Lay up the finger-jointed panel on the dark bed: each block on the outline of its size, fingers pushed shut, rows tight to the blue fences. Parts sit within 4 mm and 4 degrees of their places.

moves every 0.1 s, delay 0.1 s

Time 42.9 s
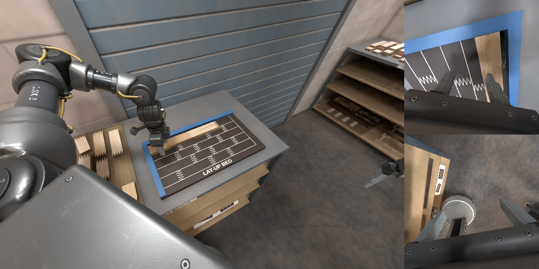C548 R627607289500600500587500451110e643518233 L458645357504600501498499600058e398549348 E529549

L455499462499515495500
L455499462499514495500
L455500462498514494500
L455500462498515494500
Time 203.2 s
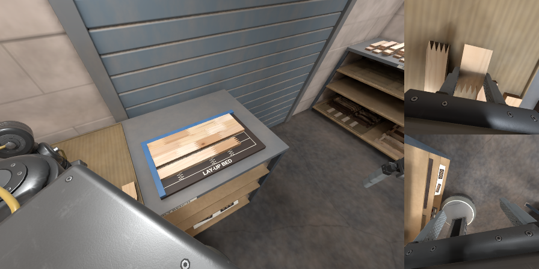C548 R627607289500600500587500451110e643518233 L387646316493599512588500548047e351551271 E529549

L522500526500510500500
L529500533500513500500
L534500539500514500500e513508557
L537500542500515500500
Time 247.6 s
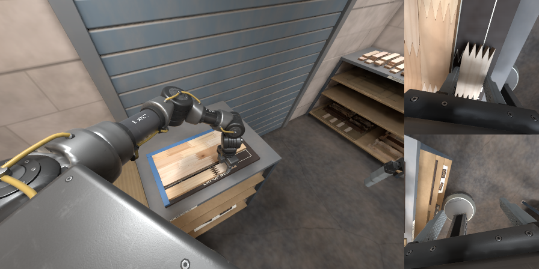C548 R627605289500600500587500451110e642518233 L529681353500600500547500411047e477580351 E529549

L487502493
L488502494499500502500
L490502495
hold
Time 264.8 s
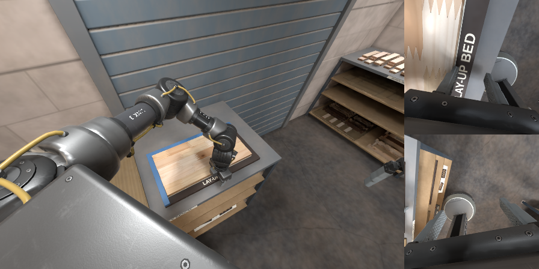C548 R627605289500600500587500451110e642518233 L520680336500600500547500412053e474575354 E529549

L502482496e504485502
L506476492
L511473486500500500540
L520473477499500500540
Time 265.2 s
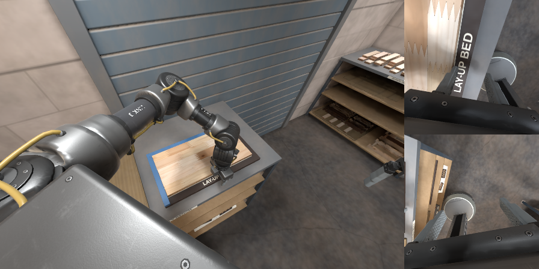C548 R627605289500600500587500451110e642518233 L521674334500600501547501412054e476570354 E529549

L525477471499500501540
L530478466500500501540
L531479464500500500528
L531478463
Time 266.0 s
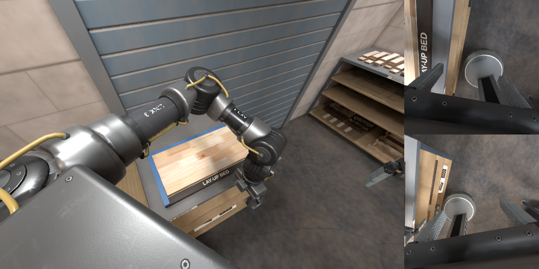C548 R627605289500600500587500451110e642518233 L543656309500600500547500412110e500561343 E529549

L513491486
L506495492
hold
L500500500
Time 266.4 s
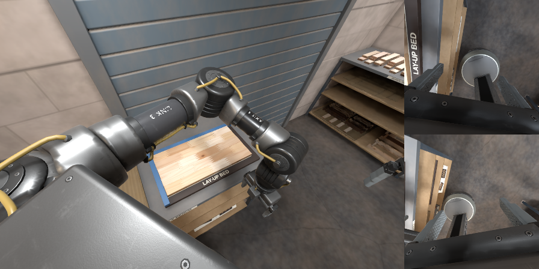C548 R627605289500600500587500451110e642518233 L549652302500600500547500412110e506559338 E529549

hold
hold
hold
hold
L499500500
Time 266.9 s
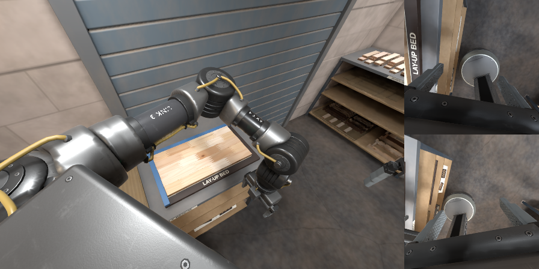C548 R627605289500600500587500451110e642518233 L549652302500600500547500412110e507559338 E529549

hold
hold
hold
hold
hold
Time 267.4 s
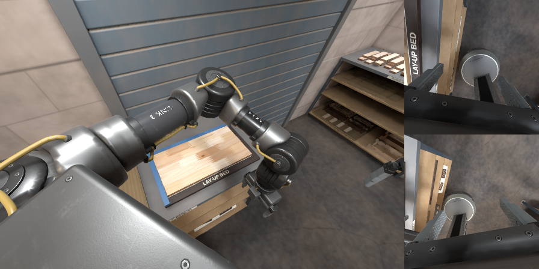C548 R627605289500600500587500451110e642518233 L549652302500600500547500412110e507559338 E529549

hold
hold
hold
hold
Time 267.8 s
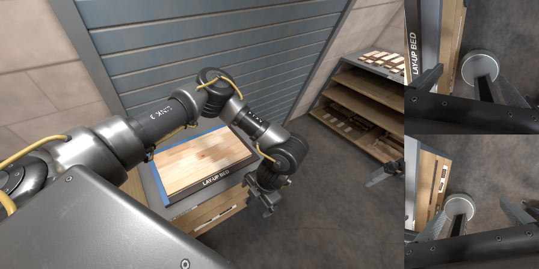C548 R627605289500600500587500451110e642518233 L549652302500600500547500412110e507559338 E529549

done
